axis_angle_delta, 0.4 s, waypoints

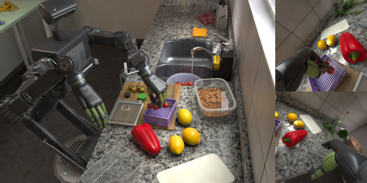R 464 -416 186, 0 1 -100, 91 -42 0, 96, tips 15 -12 123, 21 106 124, 4 106 125, -13 107 122, -28 104 102. L 622 -181 98, 9 -4 -100, -93 36 -10, 5, tips 15 -32 124, 16 -59 125, 7 -44 66, -10 -42 58, -21 -41 52. Base. Camera 969 -1084 859, -36 74 -58, 92 38 -8

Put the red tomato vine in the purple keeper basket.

right position: 0.0 0.0 0.0
left position: 0.1 -0.1 -0.9; rotation: 0.12 0.06 -0.99 1.0; gripper: 0.0; thumb: 0.1 -0.7 -0.2; index: 0.1 0.7 -0.2; middle: 0.0 0.0 0.0; ring: 0.0 0.0 0.0; little: 0.0 0.0 0.0
base: 0.0 0.0 0.0
